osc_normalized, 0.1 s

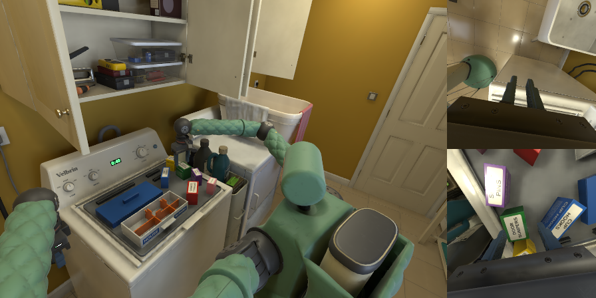R 739 56 112, 0 1 -100, -14 99 1, 64. L 415 656 148, 0 0 -100, 96 28 0, 20. Base. Camera -169 602 785, 64 -60 -48, -64 -76 10

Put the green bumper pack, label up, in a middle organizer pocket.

[0.015, -0.017, -0.019, -0.011, -0.001, -0.007, -0.17, 0.000, 0.000, 0.000, 0.000, 0.000, 0.000, 0.63, 0.000, 0.000, 0.000]
